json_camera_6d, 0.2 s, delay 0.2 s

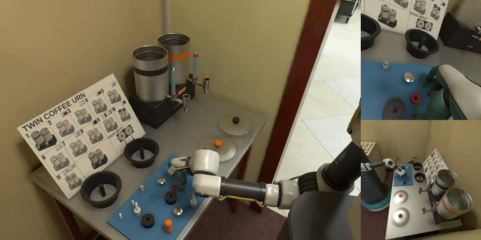R -20 225 971, -19 81 55, -43 -58 70, 21, tips 17 22 107, 17 72 108, 6 44 74, -9 40 66, -21 39 59. Base. Camera 833, 1 -77 -64
{"arm": {"position": [-0.020, 0.225, 0.971], "rotation": [-0.883, 0.104, -0.457, -0.428, -0.576, 0.697], "gripper": 0.021, "thumb": [0.017, 0.022, 0.107], "index": [0.017, 0.072, 0.108], "middle": [0.006, 0.044, 0.074], "ring": [-0.009, 0.040, 0.066], "little": [-0.021, 0.039, 0.059]}, "base": [0.000, 0.000, 0.000]}

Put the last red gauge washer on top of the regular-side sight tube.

{"arm": {"position": [-0.021, 0.227, 0.975], "rotation": [-0.883, 0.104, -0.457, -0.428, -0.576, 0.696], "gripper": 0.021, "thumb": [0.016, 0.021, 0.107], "index": [0.017, 0.072, 0.108], "middle": [0.006, 0.044, 0.074], "ring": [-0.010, 0.040, 0.066], "little": [-0.021, 0.039, 0.059]}, "base": [0.000, 0.000, 0.000]}
